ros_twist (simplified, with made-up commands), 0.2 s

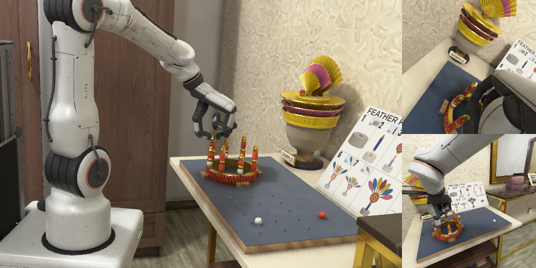R 361 401 125, 0 1 -100, 97 25 0, 5, tips 23 46 155, 28 83 157, 9 63 93, -14 59 83, -31 58 75. Camera 378 -963 527, -4 96 -27, 100 6 6

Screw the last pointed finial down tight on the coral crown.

twist: {linear: {x: 0.000, y: 0.000, z: 0.000}, angular: {x: 0.00, y: 0.00, z: 0.00}}
gripper: {position: 0.000}
thumb: {thumb_x: -0.043, thumb_y: 0.022, thumb_z: 0.001}
index: {index_x: 0.035, index_y: -0.019, index_z: 0.001}
middle: {middle_x: 0.000, middle_y: 0.000, middle_z: 0.013}
ring: {ring_x: 0.000, ring_y: 0.002, ring_z: 0.006}
little: {little_x: 0.001, little_y: -0.001, little_z: 0.009}
